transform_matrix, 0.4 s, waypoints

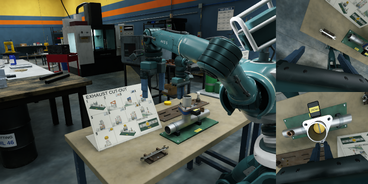R 426 -34 186, 0 0 -100, 25 97 0, 14. L 352 371 335, 0 0 -100, 0 -100 0, 110. Base. Camera -58 1002 554, 59 -76 -28, -80 -60 -4
right matrix: -0.968 0.253 -0.002 0.426 0.253 0.968 -0.001 -0.034 0.001 -0.002 -1.000 0.186; gripper: 0.014
left matrix: 1.000 0.001 0.000 0.352 0.001 -1.000 0.000 0.371 0.000 0.000 -1.000 0.335; gripper: 0.110
base: 0.000 0.000 0.000

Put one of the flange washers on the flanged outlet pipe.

right matrix: -0.968 0.252 -0.002 0.425 0.252 0.968 -0.002 -0.034 0.002 -0.002 -1.000 0.175; gripper: 0.012
left matrix: 1.000 0.001 0.000 0.352 0.001 -1.000 0.000 0.370 0.000 0.000 -1.000 0.335
